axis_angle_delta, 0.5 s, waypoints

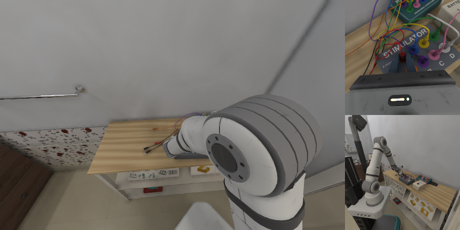R 313 446 71, 68 22 -70, 30 -95 0, 17. Base. Head 46 43. Camera -19 209 663, 51 53 -68, 72 -69 0

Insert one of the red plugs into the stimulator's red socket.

position: -2.1 -0.7 2.8; rotation: 0.16 0.85 -0.51 6.0; gripper: 2.0
base: 0.0 0.0 0.0
